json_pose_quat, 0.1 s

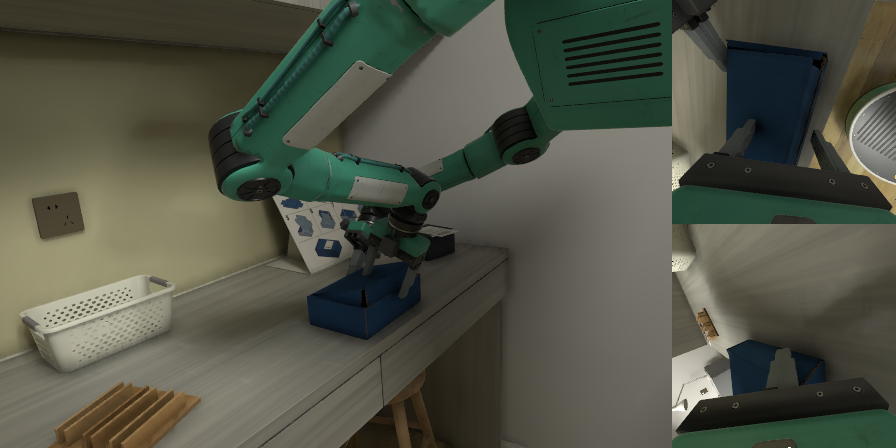R 675 -37 49, -18 66 -73, 18 -71 -68, 0. L 520 0 81, 37 10 -92, -90 -22 -38, 82. Base. Camera -140 622 412, 78 -59 -22, -62 -78 -8
{"right": {"position": [0.675, -0.037, 0.049], "rotation": [0.363, -0.923, -0.115, 0.051], "gripper": 0.000}, "left": {"position": [0.520, 0.000, 0.081], "rotation": [0.154, -0.774, 0.603, -0.117], "gripper": 0.082}, "base": [0.000, 0.000, 0.000]}

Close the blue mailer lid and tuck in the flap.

{"left": {"position": [0.517, 0.000, 0.069], "rotation": [0.151, -0.774, 0.604, -0.114], "gripper": 0.081}}
